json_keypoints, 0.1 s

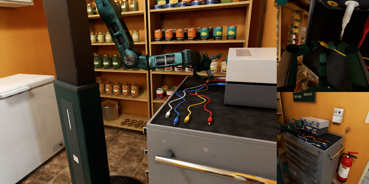R 468 -333 1000, 66 3 -75, -75 -3 -66, 28, tips 0 -22 152, 19 11 152, -19 11 153. Base. Camera -536 -844 1272, 66 69 -30, 71 -70 -5
{"arm": {"points": [389.7, -336.8, 1090.1, 486.5, -332.6, 1015.3, 450.4, -334.2, 983.8], "thumb": [0.0, -22.2, 152.2], "index": [19.2, 11.1, 152.4], "middle": [-19.4, 11.2, 152.5]}, "base": [0.0, 0.0, 0.000]}

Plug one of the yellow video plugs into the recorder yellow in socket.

{"arm": {"points": [396.1, -336.5, 1080.0, 493.2, -332.3, 1005.5, 456.5, -333.8, 973.5], "thumb": [0.0, -21.9, 152.8], "index": [19.9, 11.0, 152.0], "middle": [-19.9, 11.0, 152.0]}, "base": [0.1, 0.0, 0.000]}
